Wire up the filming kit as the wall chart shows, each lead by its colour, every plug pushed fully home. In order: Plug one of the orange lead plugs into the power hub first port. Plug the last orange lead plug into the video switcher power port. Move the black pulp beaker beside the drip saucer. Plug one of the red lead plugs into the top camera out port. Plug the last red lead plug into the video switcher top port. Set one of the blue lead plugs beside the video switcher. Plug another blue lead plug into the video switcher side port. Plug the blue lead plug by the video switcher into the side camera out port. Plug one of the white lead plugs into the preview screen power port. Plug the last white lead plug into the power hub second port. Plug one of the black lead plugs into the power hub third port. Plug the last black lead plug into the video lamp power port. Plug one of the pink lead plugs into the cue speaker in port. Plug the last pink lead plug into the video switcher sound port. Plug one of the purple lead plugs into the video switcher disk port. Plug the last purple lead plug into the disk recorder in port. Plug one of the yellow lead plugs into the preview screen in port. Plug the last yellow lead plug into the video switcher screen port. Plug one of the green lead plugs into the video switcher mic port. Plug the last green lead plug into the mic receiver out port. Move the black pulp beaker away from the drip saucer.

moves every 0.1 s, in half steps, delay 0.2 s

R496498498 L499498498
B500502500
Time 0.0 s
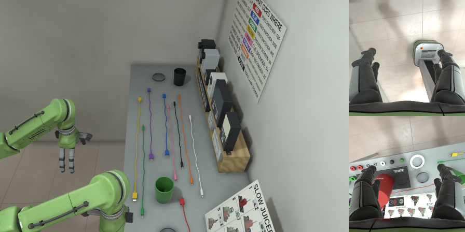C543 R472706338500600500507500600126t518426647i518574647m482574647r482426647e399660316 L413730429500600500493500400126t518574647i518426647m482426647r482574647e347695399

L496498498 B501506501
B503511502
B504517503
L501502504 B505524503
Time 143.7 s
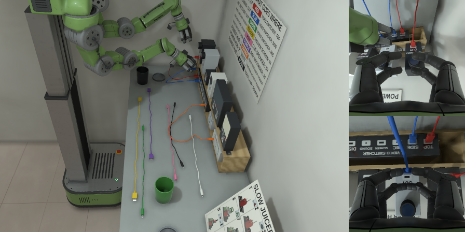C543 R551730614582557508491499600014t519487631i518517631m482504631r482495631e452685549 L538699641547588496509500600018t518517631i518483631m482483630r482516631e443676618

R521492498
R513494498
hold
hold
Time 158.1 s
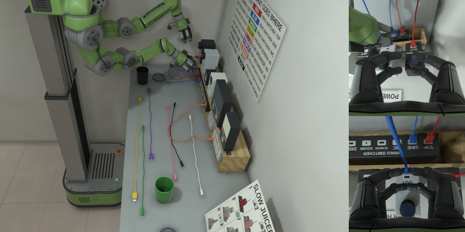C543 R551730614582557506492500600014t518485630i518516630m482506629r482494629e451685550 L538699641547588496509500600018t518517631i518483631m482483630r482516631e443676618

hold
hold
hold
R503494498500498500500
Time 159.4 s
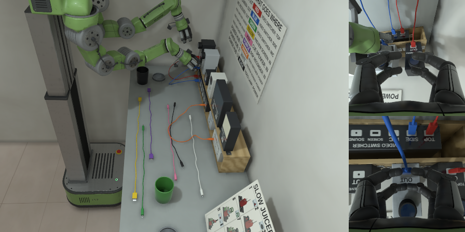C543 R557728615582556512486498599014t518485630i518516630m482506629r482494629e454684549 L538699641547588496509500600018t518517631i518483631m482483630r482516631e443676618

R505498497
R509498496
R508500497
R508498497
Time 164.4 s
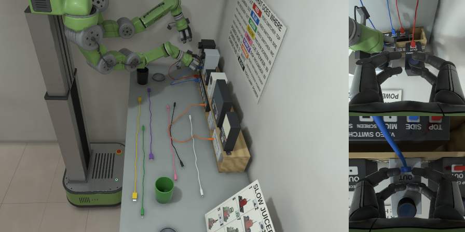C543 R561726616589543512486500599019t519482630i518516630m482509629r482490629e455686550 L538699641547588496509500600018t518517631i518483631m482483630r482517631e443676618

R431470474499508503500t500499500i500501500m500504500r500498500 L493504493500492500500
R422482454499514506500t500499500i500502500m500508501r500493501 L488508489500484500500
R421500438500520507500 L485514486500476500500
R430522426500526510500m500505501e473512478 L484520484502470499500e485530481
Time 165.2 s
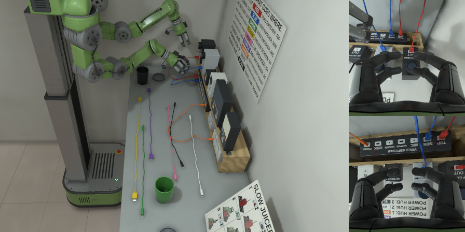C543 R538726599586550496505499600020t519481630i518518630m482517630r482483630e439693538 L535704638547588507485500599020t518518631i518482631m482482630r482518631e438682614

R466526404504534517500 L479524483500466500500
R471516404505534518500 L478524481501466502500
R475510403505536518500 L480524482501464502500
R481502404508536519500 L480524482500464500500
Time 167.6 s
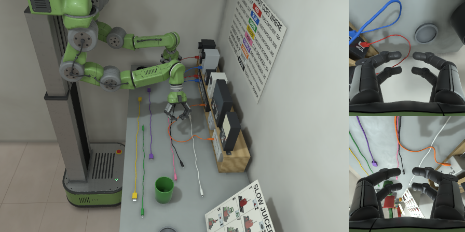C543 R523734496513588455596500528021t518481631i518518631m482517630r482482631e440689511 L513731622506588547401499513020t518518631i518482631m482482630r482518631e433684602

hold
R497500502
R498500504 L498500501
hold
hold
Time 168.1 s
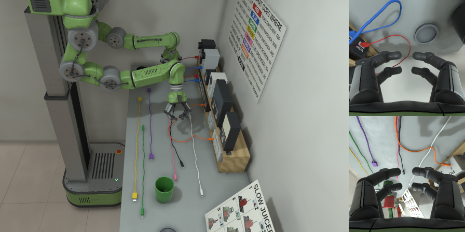C543 R523734496513588455596500528021t518481631i518518631m482517630r482482631e439689511 L513731622506588547401499513020t518518631i518482631m482482630r482518631e433684602

hold
B500498500
B502492500
B504482500
B506472500
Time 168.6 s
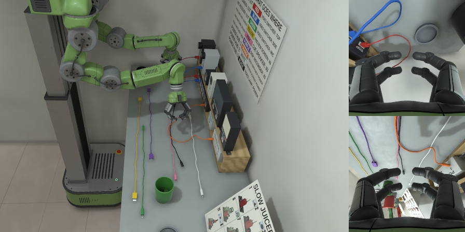C543 R523734496513588455596500528021t518481631i518518631m482517630r482482631e440689511 L513731622506588547401499513020t518518631i518482631m482482630r482518631e433684602

B508464500
B509456500
B511449500
B512443500
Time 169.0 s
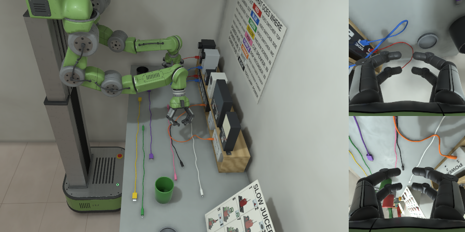C543 R528734481513588455596500528021t518481631i518518631m482517630r482482631e444689496 L518731607506588547401499513020t518518631i518482631m482482630r482518631e438684587

B513440499
B513438499
B513436500
B513436500
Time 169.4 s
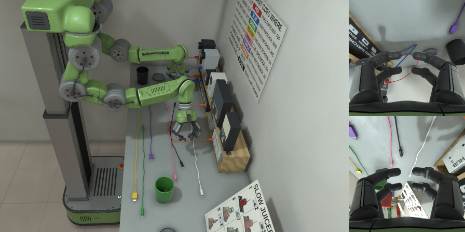C543 R534734460513588455596500528021t518481631i518518631m482517630r482482631e450689478 L524731585506588547401499513020t518518631i518482631m482482630r482518631e443684569

B513438500
B513441500
B512446500
B510451500
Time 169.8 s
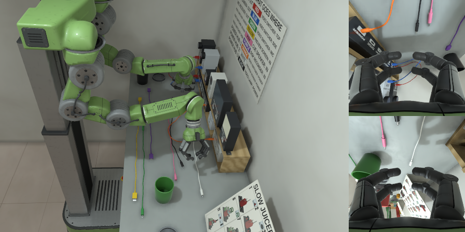C543 R543734430513588455596500528021t518481631i518518631m482517630r482482631e459689445 L533731556506588547401499513020t518518631i518482631m482482630r482518631e453684536

B508459500
B507467500
B505476500
B503485500
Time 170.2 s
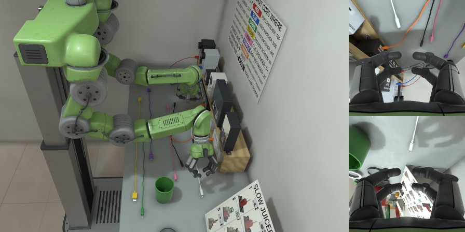C543 R548734413513589455596500528021t518481631i518518631m482517630r482482631e463689430 L538731539506588547401499513020t518518631i518482631m482482630r482518631e457684522

hold
hold
B500500500
L500508500500496500500
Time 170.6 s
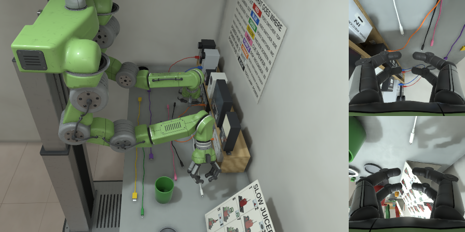C543 R549734408513588455596500528021t518481631i518518631m482517630r482482631e465689423 L539731534506588547401499513020t518518631i518482631m482482630r482518631e459684515

L507518493497492499500
L515532487496486501500
L521544488494482499500
L520548491494482499500
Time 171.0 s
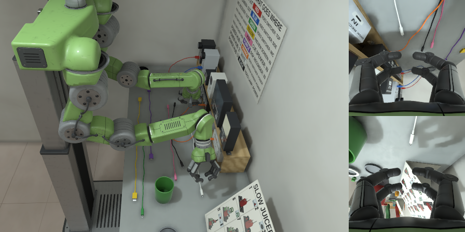C543 R549734409513588455596500528021t518481631i518518631m482517630r482482631e465689423 L541735534503589546400499507020t518518631i518482631m482482630r482518631e462684515

L515542494494484499500
L509530496496488498500
L505516497498492497500
L501506497
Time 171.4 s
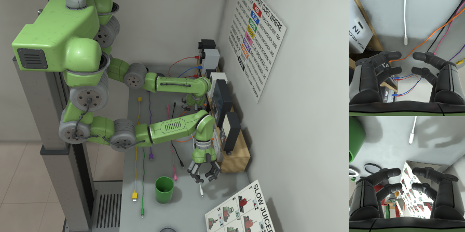C543 R549734409513588455596500528021t518481631i518518631m482517630r482482631e465689423 L544744532498590543400499496020t518518631i518482631m482482630r482518631e468684514

hold
hold
hold
hold
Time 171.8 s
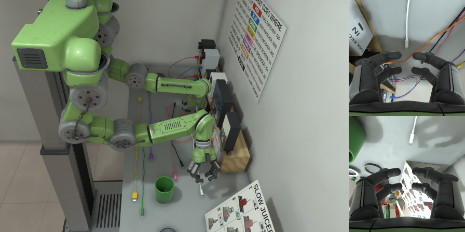C543 R549734409513588455596500528021t518481631i518518631m482517630r482482631e465689423 L545745532498591542400500494020t518518631i518482631m482482630r482518631e470685514

L499502503503500501500
L499508506508500502500
L497516509517500500500
L497524514526500502500
L497532517533500502500
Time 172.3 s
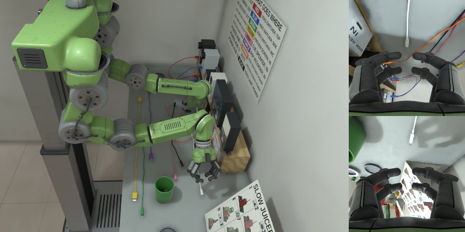C543 R549734409513588455596500528021t518481631i518518631m482517630r482482631e465689423 L545746533497589546400500494020t518518631i518482631m482482630r482518631e470685514

L498538518536500502500
L497544517534500501500
L497544514534502501500
L497546509529502500500
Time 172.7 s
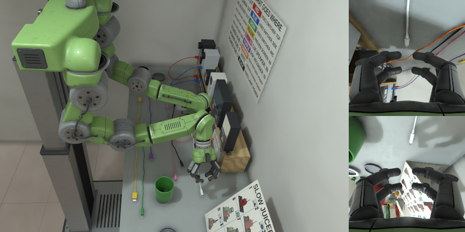C543 R549734409513588455596500528021t518481631i518518631m482517630r482482631e465689423 L545754537495576565400499493020t518518631i518482631m482482630r482518631e473688511

L497542507522502500500t500497500i500503500m500503500r500497500
L498532504513500501500t500495500i500505500m500505500r500495500
L497520502504500499500t500495500i500505500r500495500
Lt500496500i500505500m500505500r500495500
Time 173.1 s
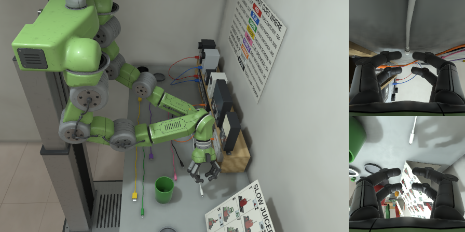C543 R549734409513588455596500528021t518481631i518518631m482517630r482482631e465689423 L545763539495562579400499494017t518517631i518483631m482483630r482517631e479692507

L496502501t500497500i500505500m500505500r500495500
L497500499500500500500t500502500i500502500m500505500r500495500
Li500500499m500505500r500495500
Li500499499m500505500r500495500
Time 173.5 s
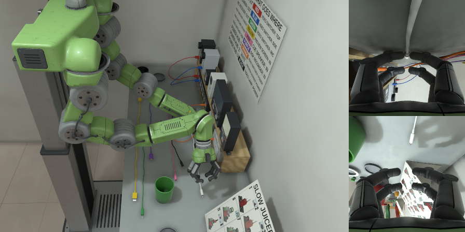C543 R549734409513588455596500528021t518481631i518518631m482517630r482482631e465689423 L545764539495561579400500494009t518513631i518488631m482490631r482510631e481692506

Lt500499499i500502499m500501499r500499499
Lt500492496i500511495m500509494r500491494
Lt500486492i500520488m500517487r500482486
Lt500485491i500521486m500519485r500480485
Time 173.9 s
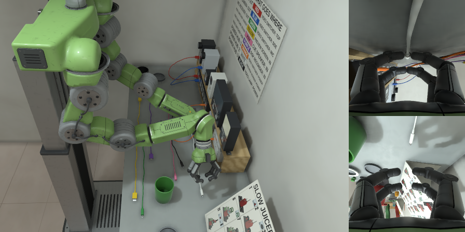C543 R549734409513588455596500528021t518481631i518518631m482517630r482482631e465689423 L545764539495561579400500494009t518514630i518488630m482493630r482507631e481692506

R498502504500502500500 L497496499t500490494i500516491m500513491r500487491
R500508510500506500500 L497488499t500493496i500512494m500509495r500491495
R504518519503510501500 L497472495499500498500
R507530532506518501500 L493452490494500499500i500512493
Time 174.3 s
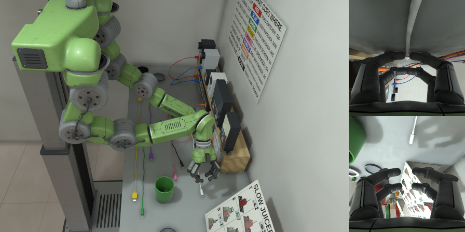C543 R549735409513588455596500527021t518481631i518518631m482517630r482482631e465689423 L545764539495561579400500494006t518512630i518489630m482495629r482505629e481692506

R508536540506522501500 L485450489490500500500t500492495i500513492m500510494r500490493
R507536539504522499500 L474470486484500499500t500490494i500516490m500513492r500487491
R506528530504518499500 L477490487482500498500t501489493i500518488m500515490r500485489
R503518522504512499500 L500504493483500500500t501487492i500520486m500517488r500483487
